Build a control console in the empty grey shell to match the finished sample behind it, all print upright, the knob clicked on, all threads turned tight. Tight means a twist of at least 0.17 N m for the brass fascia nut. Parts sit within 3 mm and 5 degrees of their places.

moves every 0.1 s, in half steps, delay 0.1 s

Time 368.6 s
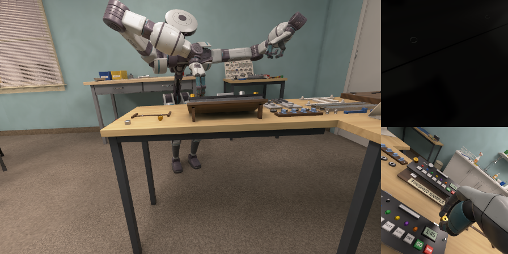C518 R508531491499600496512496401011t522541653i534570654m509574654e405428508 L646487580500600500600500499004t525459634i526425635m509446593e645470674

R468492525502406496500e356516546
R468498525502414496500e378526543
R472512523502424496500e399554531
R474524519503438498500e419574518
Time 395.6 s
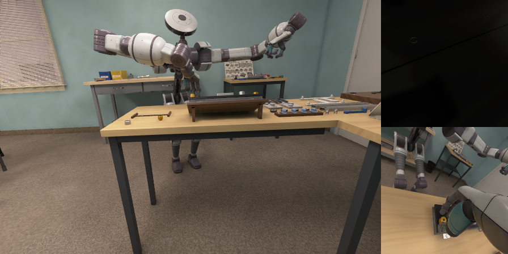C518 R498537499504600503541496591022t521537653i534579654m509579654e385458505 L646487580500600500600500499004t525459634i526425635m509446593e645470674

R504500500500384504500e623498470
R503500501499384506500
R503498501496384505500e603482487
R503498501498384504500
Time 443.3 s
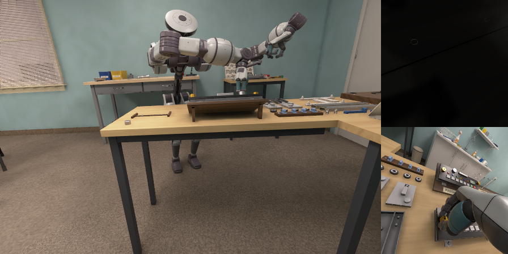C518 R569540502500600497447498415010t521540653i533571654m509571654e472465505 L647487580500600500600500499004t525459634i526425635m509446593e646471674

R501500497500596504500e582468543
R501500497499572503500e556466533
R501500497499558503500e540480527
R500500496501556502500e533488522
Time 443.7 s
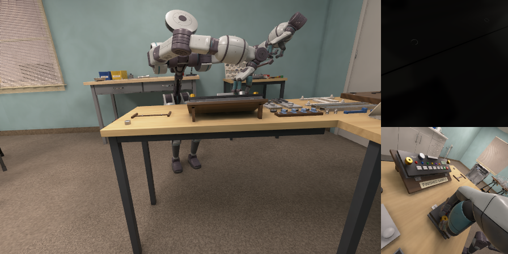C518 R569540502497600498406496465010t521541653i533571654m509571654e488463513 L647487580500600500600500499004t525459634i526425635m509446593e646471674

R500500496501556502500e529490520
R500500496501556502500e522494517
R500500496502556499500e515502509
R498500497502556499500e508506505
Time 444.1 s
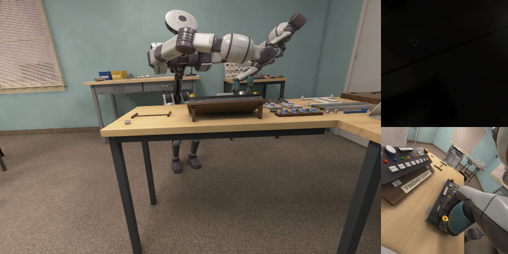C518 R569540501495600499400495501010t519541653i533571654m509572654e494461517 L647487580500600500600500499004t525459634i526425635m509446593e646471674

R499500498502554499500t507531488i498487495
R501500497502554499500
R501500497502556499500t511531488
R498500497502556499500e480536484
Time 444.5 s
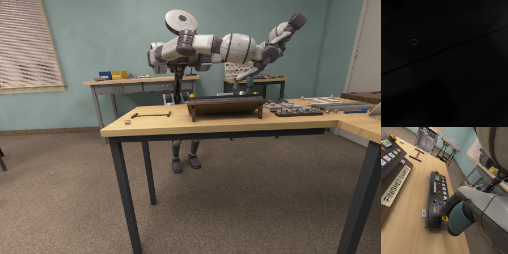C518 R569540501496600501409496541009t516542652i534570654m509573654e495464518 L646487580500600500600500499004t525459634i526425635m509446593e646471674

R498498497502556499500e470546479
R498500497502558499500
R498500497502558499500t513531488i497487495m498483492
R500498496502556499500
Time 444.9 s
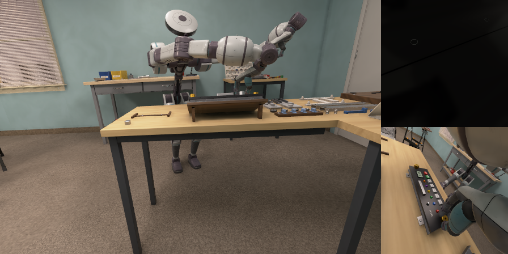C518 R569540501496600502438496578008t515543652i534570654m509573654e490471514 L646487580500600500600500499004t525459634i526425635m509446593e646471674

R500498496503544498500
R498498497502530496500t516530488
R499498498501522497500
R499498498502520499500
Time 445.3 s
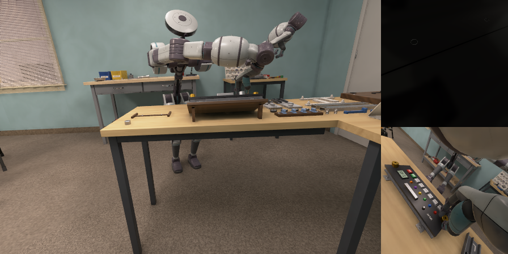C518 R569540501497600503462496592008t514543652i535569654m508573655e484473510 L646487580500600500600500499004t525459634i526425635m509446593e646471674

R499498498502520499500t517530488i496487494
R500498500501520497500
R500498500501520497500
R502498499501520497500t503526489m500479490
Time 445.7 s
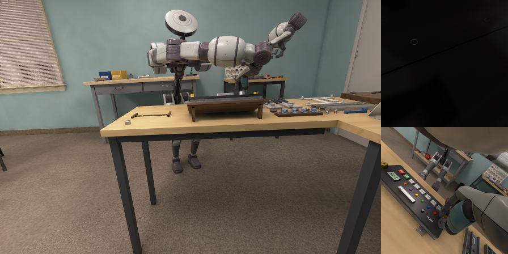C518 R569540501498600504475496597003t531548651i534567653m508575655e480474508 L646487580500600500600500499004t525459634i526425635m509446593e646471674

R505498497499520498500t492518492i498491496m500482492
R505500492500520500500i498486495m499484492
R505500492502520499500
R505500492501520497500t490510496m499483492
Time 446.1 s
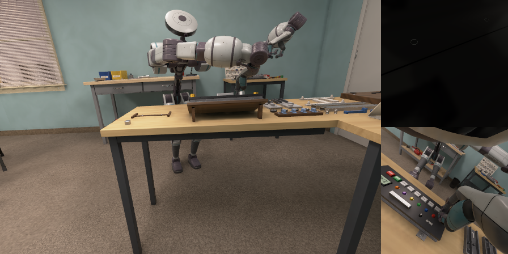C518 R569540502498600504489496599000t536561646i534569654m508572655e475474506 L646487581500600500600500499004t525459634i526425635m509446593e646471674

R505500492501532497500t490511496
R503500493501546497500i497486495
R505500492499554498500t490511495m499482491
R504502491499558498500i496484493
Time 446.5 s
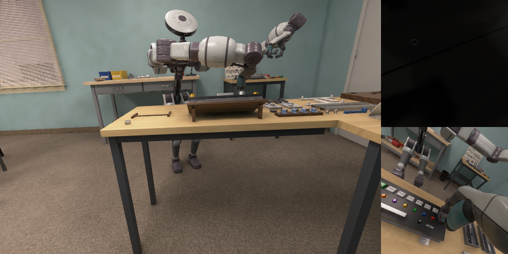C518 R568540502499600504516496599000t536562646i534571655m509573655e467474503 L646487581500600500600500499004t525459634i526425635m509446593e646471674

R504502491501558497500t490511495i496482493m499481491
R503504489500558496500
R501504490500558496500e429480485
R501504490501556497500e434474489
